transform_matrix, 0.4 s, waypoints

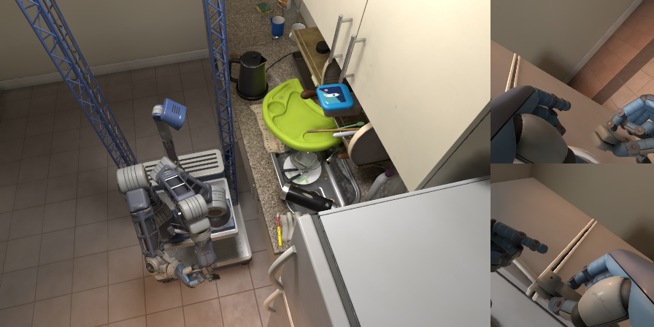R 588 62 1067, -5 93 35, 100 4 5, 3, tips 17 30 104, 14 52 105, 5 38 52, -9 36 47. L 587 71 1130, 6 1 -100, -99 -11 -6, 60, tips 12 10 103, 13 -89 104, 5 -37 66, -8 -34 56. Camera 938 139 2238, -53 11 -84, 22 98 -1
right matrix: -0.034 0.998 -0.054 0.588 -0.356 0.038 0.934 0.062 0.934 0.051 0.354 1.067; gripper: 0.003; thumb: 0.017 0.030 0.104; index: 0.014 0.052 0.105; middle: 0.005 0.038 0.052; ring: -0.009 0.036 0.047
left matrix: 0.112 -0.992 0.060 0.587 -0.994 -0.112 0.009 0.071 -0.002 -0.061 -0.998 1.130; gripper: 0.060; thumb: 0.012 0.010 0.103; index: 0.013 -0.089 0.104; middle: 0.005 -0.037 0.066; ring: -0.008 -0.034 0.056

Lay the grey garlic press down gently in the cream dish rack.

right matrix: -0.035 0.998 -0.054 0.588 -0.356 0.038 0.934 0.062 0.934 0.052 0.354 1.068; gripper: 0.000; thumb: 0.018 0.051 0.094; index: 0.017 0.030 0.095
left matrix: 0.112 -0.992 0.055 0.588 -0.994 -0.112 0.010 0.071 -0.004 -0.056 -0.998 1.127; gripper: 0.039; thumb: 0.012 -0.006 0.104; index: 0.012 -0.077 0.105; middle: 0.005 -0.036 0.063
